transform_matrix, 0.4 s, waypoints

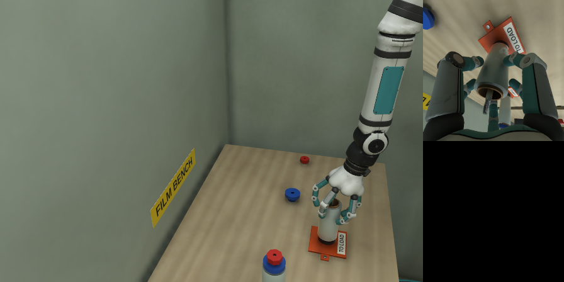R 451 -27 933, 30 -2 -95, 34 94 9, 68, tips 0 -42 146, 40 -13 147, 24 34 147, -24 34 147, -40 -13 146. Base. Camera 831 764 1675, -4 -86 -51, -99 9 -6
matrix: -0.890 0.340 0.304 0.451 0.350 0.936 -0.020 -0.027 -0.292 0.089 -0.952 0.933; gripper: 0.068; thumb: 0.000 -0.042 0.146; index: 0.040 -0.013 0.147; middle: 0.024 0.034 0.147; ring: -0.024 0.034 0.147; little: -0.040 -0.013 0.146
base: 0.000 0.000 0.000

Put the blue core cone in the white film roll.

matrix: -0.890 0.339 0.304 0.450 0.350 0.936 -0.020 -0.029 -0.292 0.089 -0.952 0.932; gripper: 0.070; thumb: 0.000 -0.043 0.146; index: 0.040 -0.014 0.147; middle: 0.025 0.034 0.147; ring: -0.025 0.035 0.147; little: -0.041 -0.013 0.146
